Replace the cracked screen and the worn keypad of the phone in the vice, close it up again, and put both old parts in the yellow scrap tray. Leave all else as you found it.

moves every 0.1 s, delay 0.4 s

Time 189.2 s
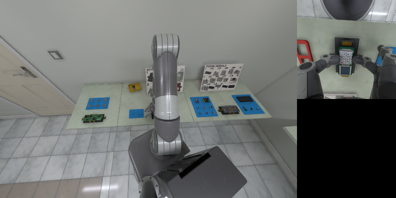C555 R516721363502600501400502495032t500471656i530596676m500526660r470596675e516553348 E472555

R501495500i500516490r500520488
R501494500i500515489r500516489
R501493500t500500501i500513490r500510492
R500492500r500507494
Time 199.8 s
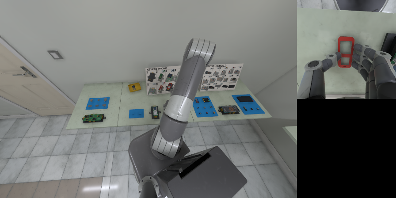C555 R553723370500600501400501496030t500474675i530527677m500527677r470526677e550557345 E472555

Rt500506500i500495500m500495500r500495500
Ri500495500m500495500r500495500
Rt500500499i500501500m500501500r500501500
R500498500t500489501i500512501m500512501r500512501
R501495500500501500500t500470502i500529502m500529502r500529502
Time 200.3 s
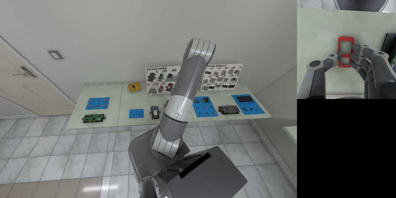C555 R553723370500600501400501496024t500475676i530523678m500523678r470522678e550557345 E472555

R502492501500506500500t500459501i500539501m500539501r500539501
R502492502500511500500t500460498i500531500m500531500r500531500
R503492502500516500500i500524497m500525497r500525497
R503493502500520500500
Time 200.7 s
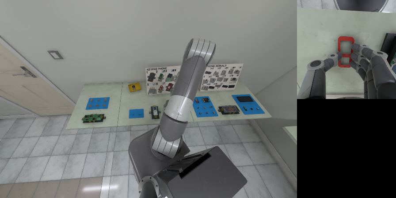C555 R553722370501600501400501496033t500472677i530528679m500527679r470527679e550556344 E472555

R502496500500528500500i500508498m500508498e492497501
R500499500500537500500
R500500500500544500500t500499500
R500500499500548500500
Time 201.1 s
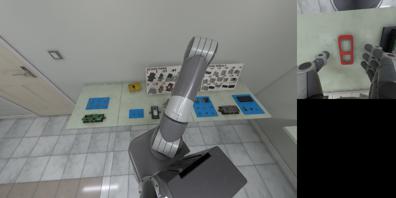C555 R555718371501600501401501515111t500431677i530565679m500565679r470565680e549554342 E472555

R500500499500550500500
R500500500500551500500
R499500500500550500500
R499500500500550500500
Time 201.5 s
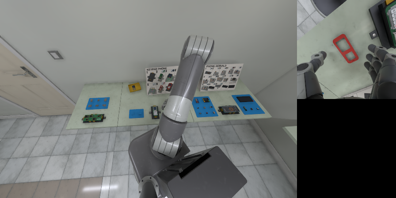C555 R555718371501600500427501568119t500428676i530570678m500570678r470570678e544553344 E472555

R500500500500550500500
R500500501501550500500e483502505
R500500501501550500500
R500500500500550500500
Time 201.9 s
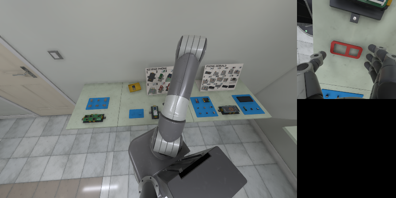C555 R555718370501600500497501600120t500427676i530570678m500570678r470570678e538554346 E472555

R500500500500550500500
R500500500500549500500
R499500500500542500500
R499501500500532500500
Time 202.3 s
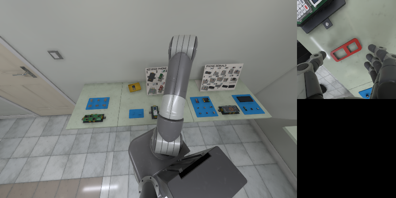C555 R555718370501600500568500573120t500427676i530570678m500570678r470570678e530555349 E472555

R500501500500517500500
hold
hold
hold
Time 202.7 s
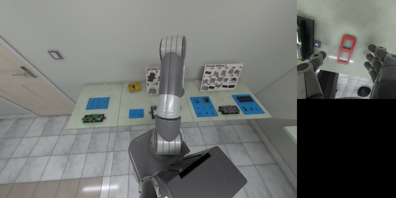C555 R555718370500600499599500512120t500427676i530570678m500570678r470570678e523557351 E472555

Ri500501500
Rt500497501i500509499m500503501r500509499
Rt500492502i500524496m500510501r500527495
Rt500487502i500540488m500516501r500542487
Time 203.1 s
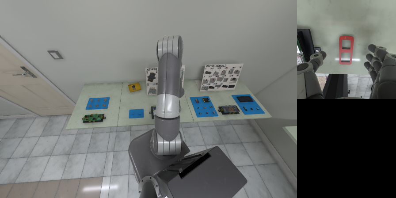C555 R555718370500600499600500503120t500427676i530570678m500570678r470570678e522557352 E472555

Rt500483499i500538485m500516499r500540483
Rt500488499i500527486r500526485
Rr500512492
Rt500497499i500507495r500506495
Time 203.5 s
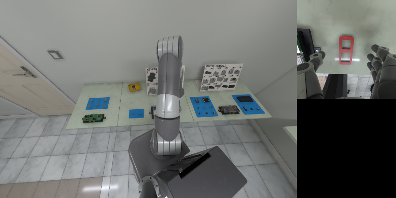C555 R555718369500600499600500504137t500420677i530593675m500580679r470595674e522557352 E472555

Ri500506496r500504497
Rt500503499i500505496m500496500r500504497
Rt500512500m500488500
R500502500t500512500m500488500
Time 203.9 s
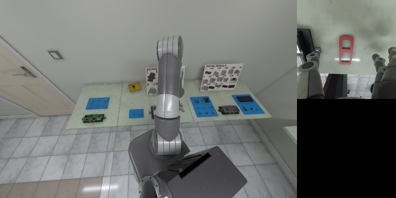C555 R555718369500600499600500504152t500408676i530619661m500590678r470621660e522557352 E472555

R499502499t500511500m500489500
R499502499t500508500m500489500
R499502499t500507500m500489500
R500502499t500506500m500489500
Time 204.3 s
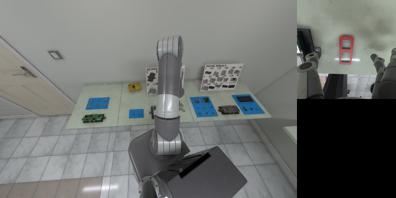C555 R555718370500600499600500504144t500415676i530624657m500582678r470625656e522557352 E472555

R500503499t500506499m500489500
R501503500t500507499m500489500
R501503500t500508499m500489500
R500503499t500509500m500488500
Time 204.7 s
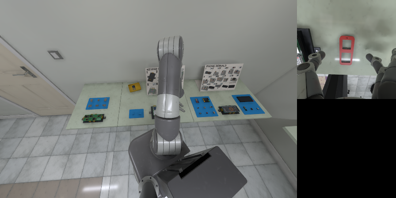C555 R554719369500600499600500504118t500426677i530624657m500567678r470625657e523558352 E472555

R500503499t500509500m500488498
R500503500t500509500m500488493
R500503500t500509500m500488487
R500504499t500509500m500488484
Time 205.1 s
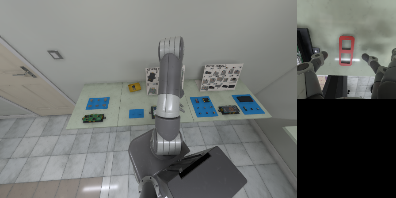C555 R555721369500600499600500504100t500433676i530624657m500556678r470625657e524558353 E472555

R500505500t500509500m500496493
R501505501t500510497m500497494
R501505501t500512491m500498498
R500505500t500512486m500498497
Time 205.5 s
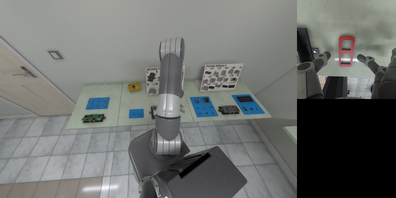C555 R555722369500600499600500504074t500442676i530624657m500539669r470625657e525559353 E472555

R499505500t500512485m500499499
R499504500t500507495i500499501m500497499r500499501
R500503500t500500503i500495504m500494498r500495504
Rt500497502i500501500m500500499r500499500
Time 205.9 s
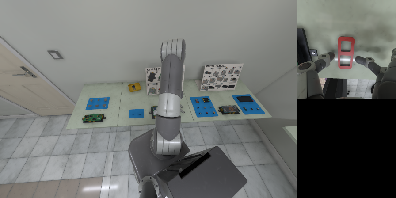C555 R555725369500600499600500504053t500457669i530624657m500534661r470625657e527561355 E472555

R501501499t500500495m500502500r500501499
Rt500501496m500502501
R500500500t500501500i500498502m500497500r500499501
Rt500501499i500501500m500501501r500500501
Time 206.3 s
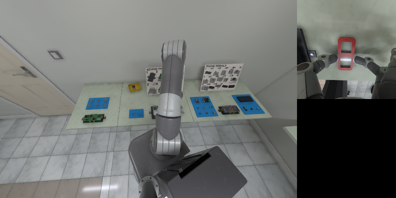C555 R555726369500600499600500504044t500462664i530622659m500530659r470622659e528562355 E472555

hold
R500501500r500501499
R499503500r500501499
R499504500
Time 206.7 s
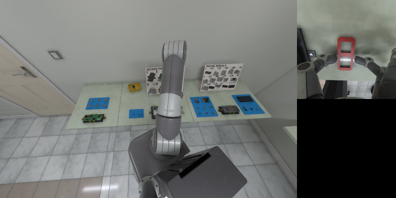C555 R555726369500600499600500504044t500463661i530624658m500530660r470623658e528562355 E472555

R500503501
R500502501
hold
R500501500
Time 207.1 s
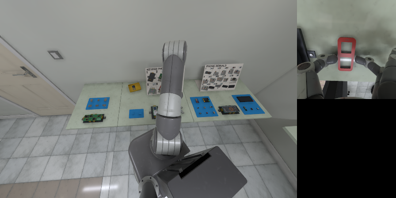C555 R554727369500600499600500504045t500465658i530624658m500533660r470624657e529563355 E472555

hold
hold
hold
Rt500503500m500495500
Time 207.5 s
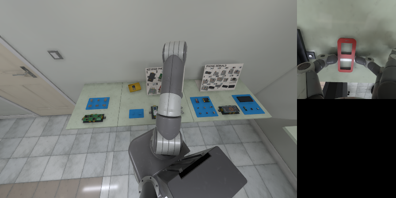C555 R555728369500600499600500504045t500465658i530624658m500533660r470625657e529564356 E472555

hold
Rm500495500
Rt500503500m500495500
Rt500503499m500497499r500499501
Rt500505498i500497502m500494497r500495504
